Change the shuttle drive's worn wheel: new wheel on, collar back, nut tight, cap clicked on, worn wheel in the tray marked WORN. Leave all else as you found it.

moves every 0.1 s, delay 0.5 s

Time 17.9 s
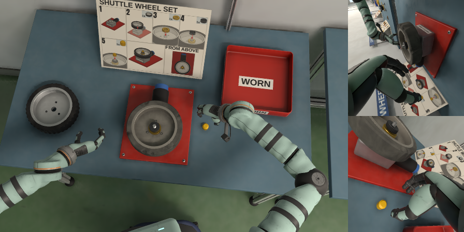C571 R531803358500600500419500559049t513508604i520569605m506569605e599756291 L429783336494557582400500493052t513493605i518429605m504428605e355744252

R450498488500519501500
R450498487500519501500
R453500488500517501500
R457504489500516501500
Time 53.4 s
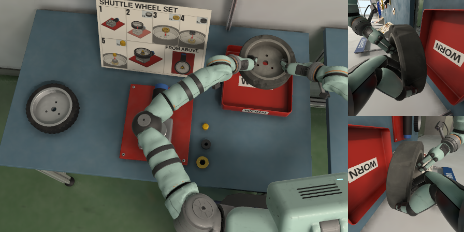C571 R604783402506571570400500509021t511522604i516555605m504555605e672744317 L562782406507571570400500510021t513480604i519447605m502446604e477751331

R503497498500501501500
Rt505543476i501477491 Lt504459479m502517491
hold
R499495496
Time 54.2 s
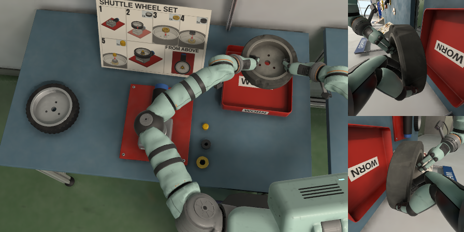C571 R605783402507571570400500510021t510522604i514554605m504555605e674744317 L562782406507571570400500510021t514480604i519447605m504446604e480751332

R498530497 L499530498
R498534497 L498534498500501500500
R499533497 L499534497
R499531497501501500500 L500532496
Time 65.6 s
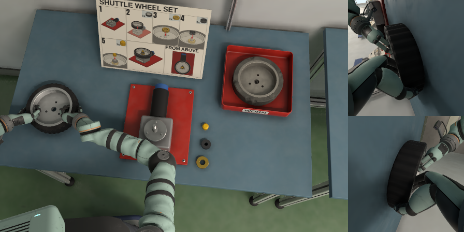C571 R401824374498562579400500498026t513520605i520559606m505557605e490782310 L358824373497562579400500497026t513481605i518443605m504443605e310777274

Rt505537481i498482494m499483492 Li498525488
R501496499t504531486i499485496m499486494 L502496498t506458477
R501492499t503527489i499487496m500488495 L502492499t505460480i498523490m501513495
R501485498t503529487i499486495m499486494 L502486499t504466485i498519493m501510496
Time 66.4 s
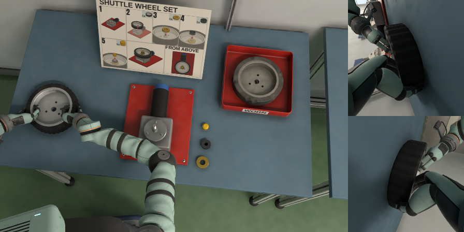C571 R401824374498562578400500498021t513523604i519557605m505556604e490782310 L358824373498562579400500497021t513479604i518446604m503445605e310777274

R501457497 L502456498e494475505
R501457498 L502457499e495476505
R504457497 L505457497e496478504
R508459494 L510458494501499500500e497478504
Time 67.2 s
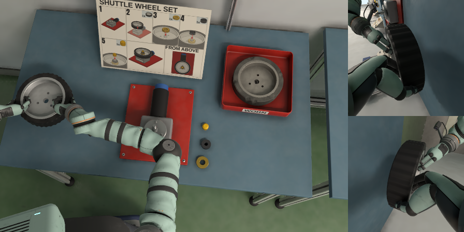C571 R402799374498562579400500497021t513523604i520557605m505556604e494768316 L358799373498562579400500498021t513479604i517446605m504445605e304760275

R543494479500497500500e543491484 L545494475500497500500
R543496479500497500500e542491480 L545496475501497500500
R543496479500497500500e542490477 L544497475501497500500
R541496480e539489475 L543496475500497500500
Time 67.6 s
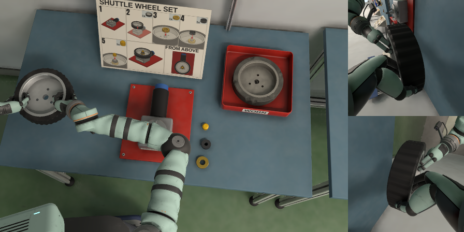C571 R409784371497561579400501496021t513523604i520557605m504556604e503760317 L366784369497562579400500496021t513479604i517446605m504445605e302751276

R535497483500498500500e532489477 L537496479500498500500
R526497486e523489482 L528495484
R513497491e512494490 L515497490500499500500
R503496496e502498498
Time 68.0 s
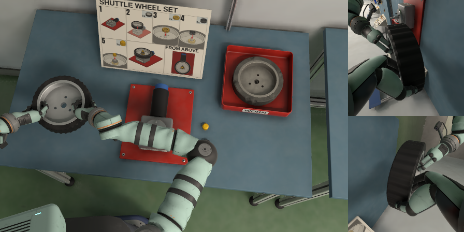C571 R427782363494562578400500492021t513523604i520557605m504556604e522756310 L384782359493562578400500492021t513479604i517446605m504445605e306755280

Re499499501
Rt503537480
hold
B499493500
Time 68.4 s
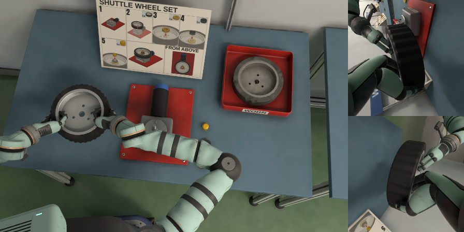C571 R442782356491562578401500489021t514523604i520556605m504556604e537751299 L400782351491561578401499489021t513479604i517446605m504445605e314762287

B497481500
B494469500
B492459500
B491450500
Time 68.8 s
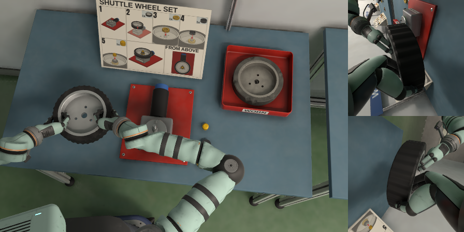C571 R443782355491562578401500489021t514523604i520556605m504556604e538751299 L401782351491562578401500488021t513479604i517446605m504445605e315762288

B490443499
B489441499
Rt502538480 B489441500
L499496498 B490444500
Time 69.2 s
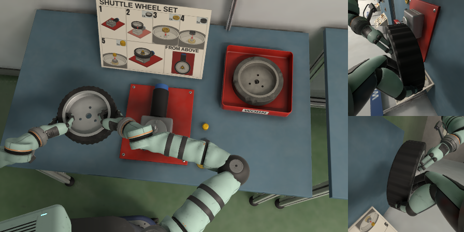C571 R449782355492562578401501489021t514523604i520556605m504556604e546751297 L407783350491562578401500488021t513479604i517446605m504445605e323762287

B491450500
B492458500
B494469500
B497481499
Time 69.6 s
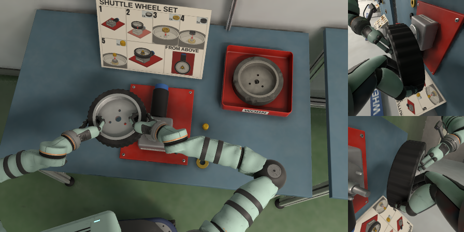C571 R476782352491562578401500489021t514523604i520556605m504556604e570751295 L434782347491562578401499489021t513479604i517446605m504445605e347762285

hold
hold
hold
hold
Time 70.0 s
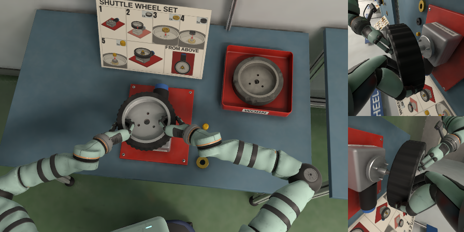C571 R500782349491562578401500489021t513523604i520556605m504556604e593751292 L457782344490562578401499489021t513479604i517446605m504445605e369762282

hold
hold
hold
hold
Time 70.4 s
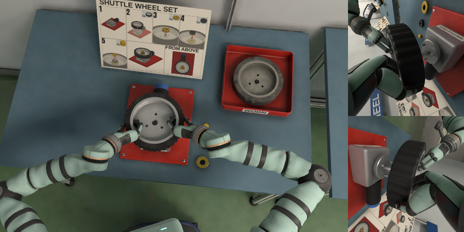C571 R504782349491562578401500489021t513523604i520556605m504556604e598751292 L461782344491562578401499489021t513479604i517446605m504445605e374762281

hold
hold
R500501497499500500500 L500501497499500500500
R501506498 L501506497
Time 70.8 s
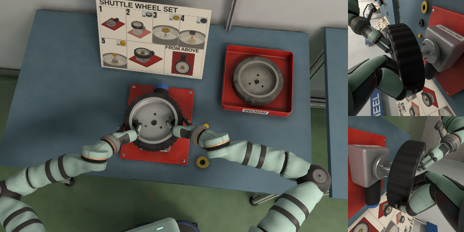C571 R504782349491562578401500489021t513523604i520556605m504556604e598751292 L461782344491562578401499489021t513479604i517446605m504445605e374762282

R500506499499499499500 L501507498499499499500
R500504498498499499500 L500504499498499499500
R499501497t502537479m500482492 L500501498
hold
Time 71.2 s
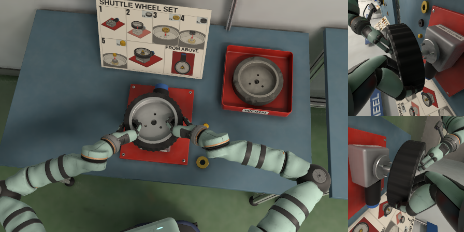C571 R503782349492562578401500489021t513523604i520556605m504556604e598751292 L461782344491562578401500489021t513479604i517446605m504445605e374762282

R500496497
hold
R500498497 L500497498
R500504497 L500503498
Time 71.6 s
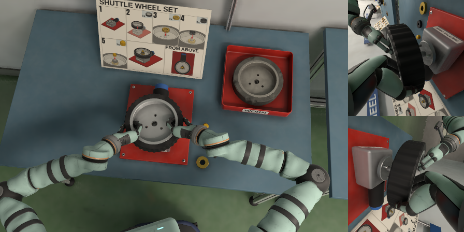C571 R504786349491564576401500488021t513523604i520557605m504556604e598752292 L461786344491564576401500488021t513479604i517446605m504445605e375764281

R500510498501500500500 L500510498
R500512498 L500513498
R500512497 L501512498
R500510497 L500509497
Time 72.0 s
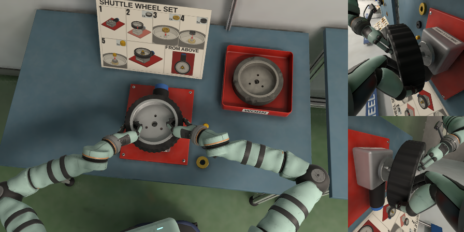C571 R504787349491564576401500488021t513523604i520557605m505556604e598752292 L461787344491564576401500488021t513479604i517446605m504445605e375765281

R499508497 L500508497
R499509496 L500509497
R500513497 L500512498
R500516499t507538480i498481493 L500517500
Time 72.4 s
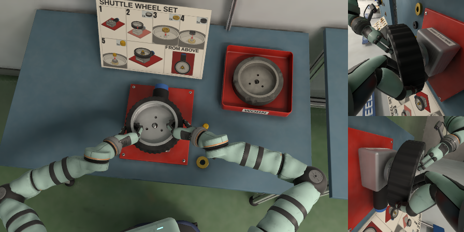C571 R504793350491564576401500488021t513523603i520557605m505556605e597756291 L461793344491564576401500488021t513479604i517446605m504445605e375768280

R499518500 L500520500498500501500
R499518501 L499520501
hold
R499500504499500500500 L499500504499500500500
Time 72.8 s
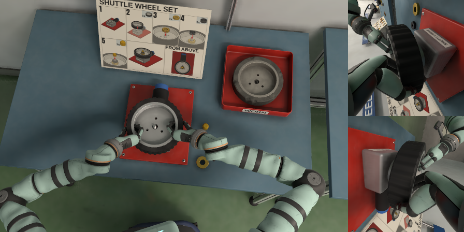C571 R504795349491563577401499489021t510522603i519556604m504555604e597759291 L461795344491563577401501488021t510479604i516446605m504445605e376771279

hold
hold
hold
R500502500
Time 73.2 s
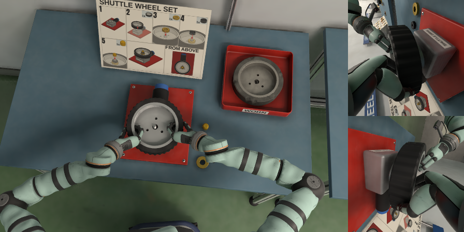C571 R504796348490562578401499489021t508522603i517555604m504555604e597761290 L461795343491561578401502488020t506479603i514446604m503445605e376773278

R499501500
R498498500500500498500 L498502500499500499500
R497497499499500497500 L497501500
L497500500500501499500
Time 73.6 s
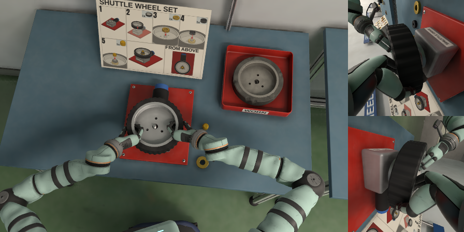C571 R504796349490563577401498489021t511522603i518555604m505555604e597761290 L461795344491562578401502487021t509479604i516446605m504445605e376772278

R498499498500499499500
hold
hold
R498498498 L498498498
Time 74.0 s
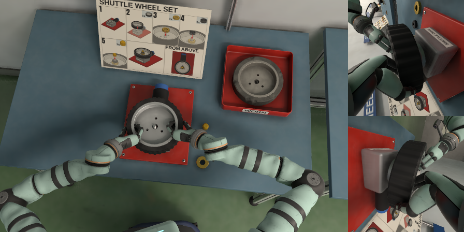C571 R504795349492563577401500490021t511522603i518555604m505555604e597760291 L461795344492563577401503487021t510479604i516446605m504444605e375772278

R497497498 L497496498
R496496498 L496495498501500501500
R497494497501500501500t504539480m499483491 L497494497
hold
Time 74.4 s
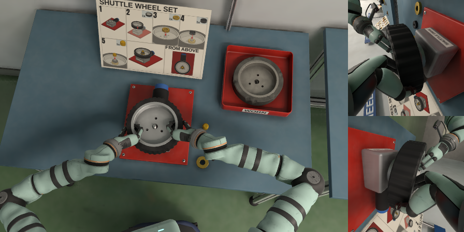C571 R503795349492563577401501489021t512521603i518555604m505555604e596759291 L461795344493563577401504488021t510479604i516446605m505444605e375772278

L500495497
Lt506459477i500527486
R500497497
hold
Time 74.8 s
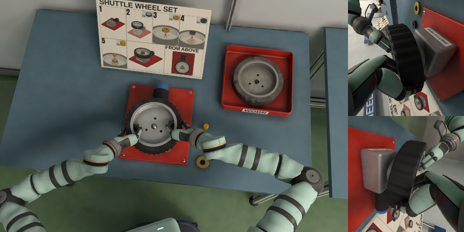C571 R503794349492564577401501489021t512522604i519555605m505555604e596759292 L460795344492563578401503488021t511479604i517446605m505444605e374771277

hold
R501497497498500500500 L502497497498499500500
R502497497497500499500 L503497497496500500500
R502496497498500499500 L502496497
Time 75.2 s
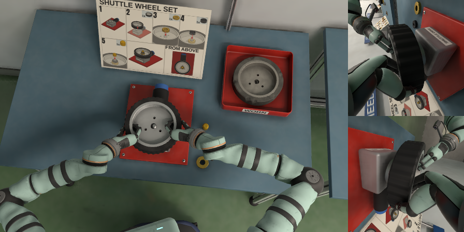C571 R502794349491563577401500489021t512522603i519556605m505555604e596759291 L460794344492562578401503488021t511479604i517446605m505444605e374771277

hold
Lt505459478i500526487
hold
Rt503538480
hold
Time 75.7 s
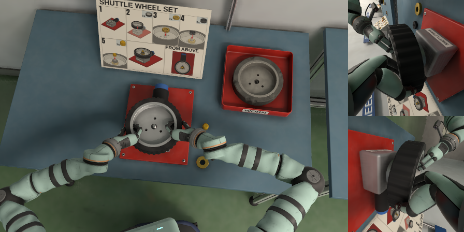C571 R503794349492565575401500489021t512522603i519556605m505555604e596757292 L460794344492565576401502488021t511479604i517446605m505445605e374770278

R500499498 L500498498
R500501497500500500500 L500501498500499500500
R500503497 L500503498
R499504498 L500505497500500500500
R499505498 L500506497
R499506497 L500506498
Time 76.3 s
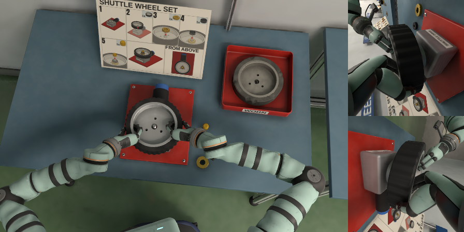C571 R503794349492566575401500489021t511522603i519556605m505555604e597757292 L460794344493565575401502488021t510479604i516446605m505445605e374769279

R500506497 L500505498
R500506497 L500506497
R499504497 L500504497
hold
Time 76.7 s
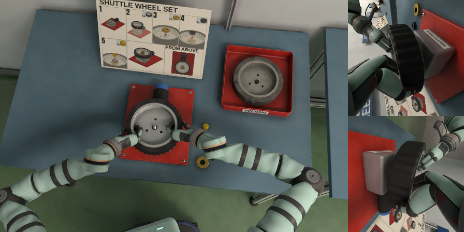C571 R503797349492566575401500489021t511522603i519556605m505555604e596759291 L460797344492566575401502488021t510479604i516446605m505445605e375771278

L500498498
hold
hold
R500500498t500521493i500490497m500491496 L500500499t502477492i501514495m500508497
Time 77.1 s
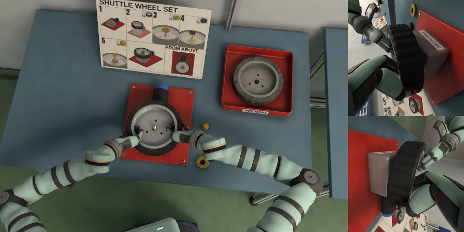C571 R503801349492566575401500489021t511522603i519556605m505555604e596762291 L460801344492566575401502488021t510479604i516446605m505444605e375774277

Rt501500500i500499500m500499500 Lt501500500i500501500m500501500
Rt500499500i500501500m500501500 Lt500501500i500499500m500499500
Rt500499500i500502500m500502500 Lt500501500i500499500m500498500
Rt500499500i500502500m500502500 Lt500501500i500498500m500498500
Rt500498500i500503500m500503500 Lt500502500i500498500m500497500
Rt501491500i500510500m500508500 Lt502508500i500491500m500492500
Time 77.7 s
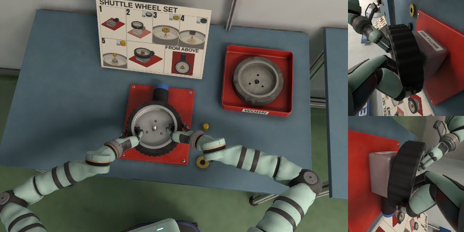C571 R503801349492566575401500489021t511522603i519556605m505555604e596762291 L460801344492566575401503488021t510479604i516446605m504444605e375774277

Rt502492500i501513500 Li501487500m499492500
Rt502495501i502512500 Lt502505501i502487500
R500498499500500500500i502506500m501503500 Lt502501500i502493500
Ri501502500 Li501500500
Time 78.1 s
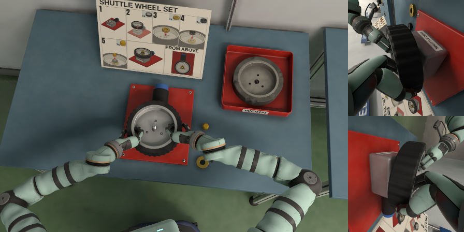C571 R503801349492566575401500489027t510519604i518558605m505558605e596762291 L460802344492566575401503488027t509482604i516443605m505442605e375774277

Ri501500500
R499493499 L500492499i500503500
R499482499i501499501 L500481499
R502475497498501500500i500497500 L495474497i500502500
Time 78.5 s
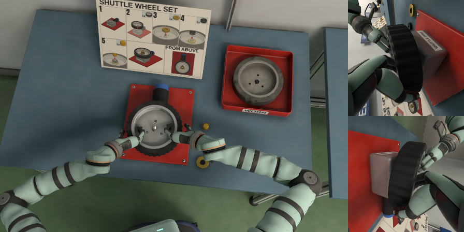C571 R503801348492566575401500489044t512511604i519570605m505565605e596762291 L460802344492566575401502488044t511489604i517430605m504434605e375774277

R504475494496503501500i500496500 L486473495501501500500
R507481491493506502500t500494500i499503500m500507501 L474476493503501501500t500506500i500495500m500494500
R509490488489509503500t500490500i500509500m500511501 L461482491504502501500t500511500i500489500m500489500
R511496486487511503500m500510500 L453486489504502501500i500490500
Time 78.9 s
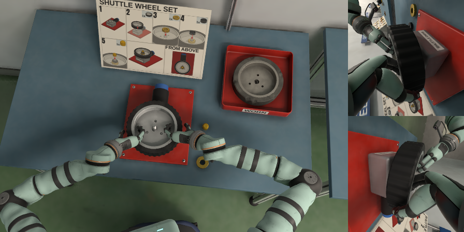C571 R503800348492566575401500489045t512511605i520571605m506566605e596761291 L460799344492566575401502488043t513488604i517432605m504434605e375774277

R512498486487511503500 L451488488505502502500
R512498486487511504500 L457489490504502502500
R513498486486511504500 L467491492503501501500
R513498486486511503500 L479494495
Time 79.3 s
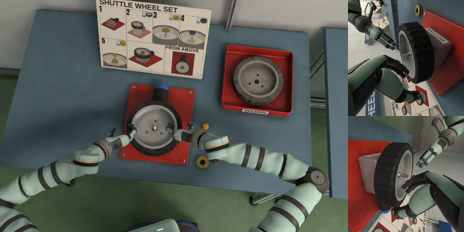C571 R506791346495572569400497496049t512509605i520570606m506570605e598754291 L452789342493563577401502489047t513490604i517430605m504431606e369765275

R513498487487511503500
R513498487487510503500
R513498487487510503500
R513498486487511504500
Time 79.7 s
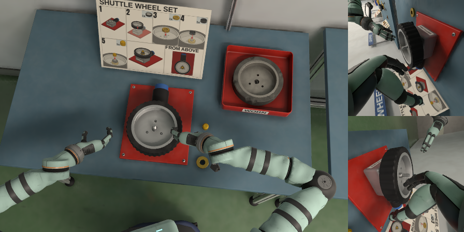C571 R511791339501585553401492514063t512502605i520577605m506578605e601751288 L432784337494558581400500492063t513499604i517422605m504423605e356750257

R513498486487511504500
R513499487487511503500
R513501487486511503500 L500499499
R512511487487510503500
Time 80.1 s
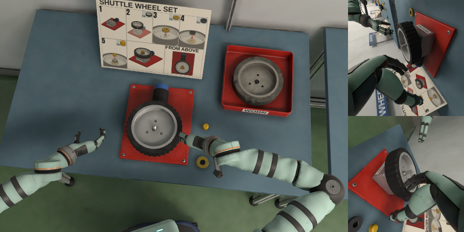C571 R517791333504594534406492532064t512502605i520577605m506578605e605746285 L429783337494558582400500492063t513499604i517422605m504423605e354745253

R510525489490508503500
R507537493493505502500
R503545496
R501542498
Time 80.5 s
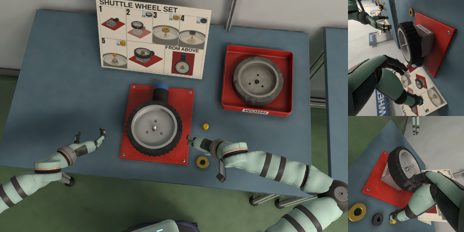C571 R522791326503599514413495549064t512502605i520577605m506578605e608742280 L429783336494558582400500492063t513499604i517422605m504423605e354745253

R500532499
R500519499
R500507499
hold
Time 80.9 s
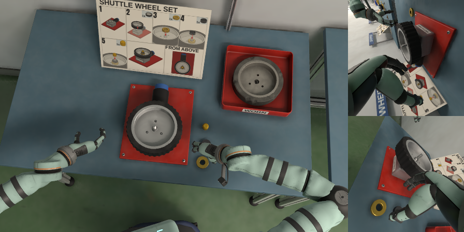C571 R526804322500600500419500559064t512502605i520577605m506578605e610745277 L428783337494558582400500492063t513499604i517422605m504423605e354745253

hold
hold
R500499499
R500504499t500503500i500496500m500496500
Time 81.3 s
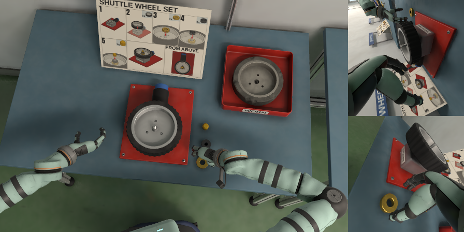C571 R526817322500600500419500558064t512502605i520577605m506578605e609754277 L429783337494558582400500492063t513499604i517422605m504423605e354745253

R500513499
R500517499t500499500i500499500m500499500
R500516499500501500500t500505500i499497500m500497500
R500514499t500501500i500499500m500499500
R500513499t500503500i500498500m500498500
R500509499t500507500i500495500m500495500
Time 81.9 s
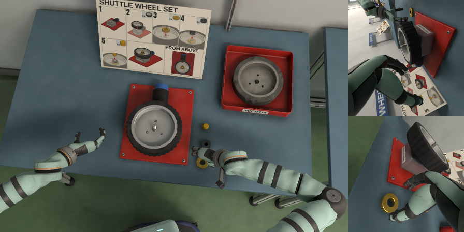C571 R526818322500600500419500558063t512502605i520577605m506577605e609755277 L428783337494558582400500492063t513499604i517422605m504423605e354745253

R500504499t500503500
Rt500507500i500490500m500491500
Rt500509499i500495500m500495500
Ri500495500m500495500
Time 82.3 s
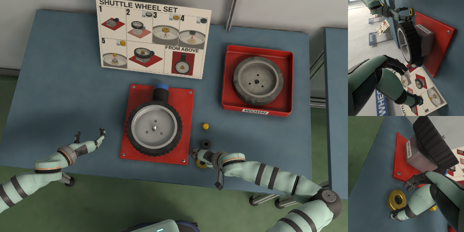C571 R526826322500600500419500559056t513505605i520573605m506574605e608761277 L429783337494558582400500492063t513499604i517422605m504423605e354745253

Rt500499500i500499500m500499500
Rt501505499i499495499m500496499
Rt501512498i499492499m500493498
Rt501518497i499490499m500492498
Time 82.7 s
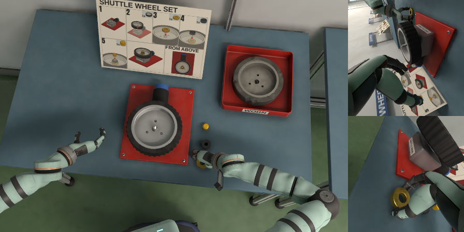C571 R526829322500600500419500559046t513509605i520567605m506568605e607763276 L428783337494558582400500492063t513499604i517422605m504423605e354745253

R500499499
Rt501519497i499489498m499491498
hold
hold
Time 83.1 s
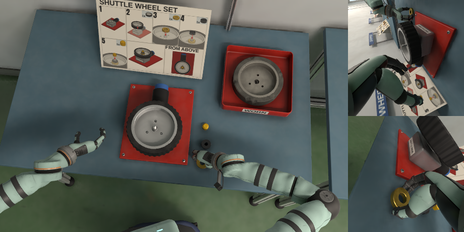C571 R526829322500600500419500559041t513511605i520565605m506565605e607763276 L428783337494558582400500492063t513499604i517422605m504423605e354745253

R500490499
R500479499
R500466499
R500455499
R500449499
R500446500
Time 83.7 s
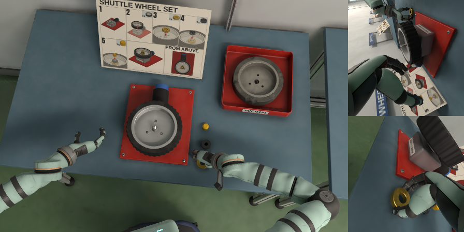C571 R526829322500600500419500559039t512512604i520563605m505563605e607763276 L428783337494558582400500492063t513499604i517422605m504423605e354745253

R496447502
R489451505
R476464513
R463478521
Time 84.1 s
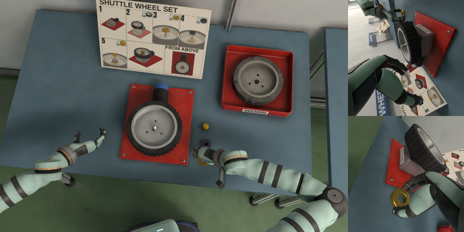C571 R526813322500600500419500559039t512512605i520563605m505563605e609754277 L429783337494558582400500492063t513499604i517422605m504423605e354745253

R456488525
R454494526
R453496525
R454497524 L500498498501501500500
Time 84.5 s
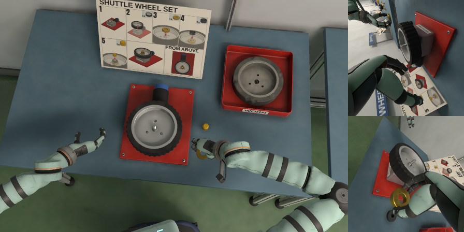C571 R522791324500600500419500559039t512512605i520563605m505563605e609741279 L429783336494558582400500492063t513499604i517422605m504423605e354745253

R455497524
R459498523
R472504515
R487510507
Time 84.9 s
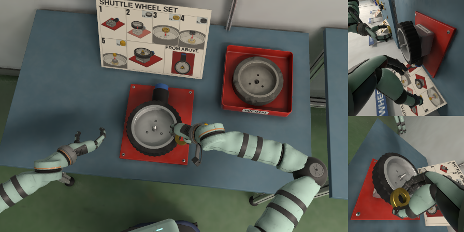C571 R503787336501600499419501559039t512512605i520563605m505563605e594745296 L428784337494558581400500492063t513499604i517422605m504423605e354745253

R497507502
R501501500
hold
hold
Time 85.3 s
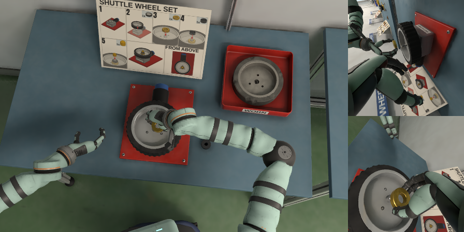C571 R484787346501600499419501559039t512512605i520563605m505563605e574747308 L428783337494557582400500493063t513499604i517422605m504423605e354745252

R500504499
R500510499 L501498499
R500511499
R501511499
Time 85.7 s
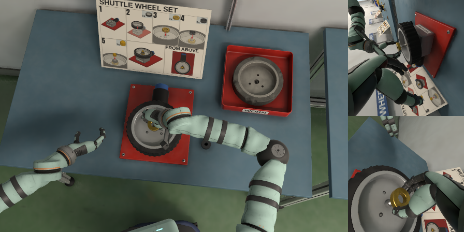C571 R482790348500600500419500559039t512512605i520563605m505563605e570749310 L428783337494557582400500493063t513499604i517422605m504423605e354745252

R501512499
R501511499
R501511498
R501510498
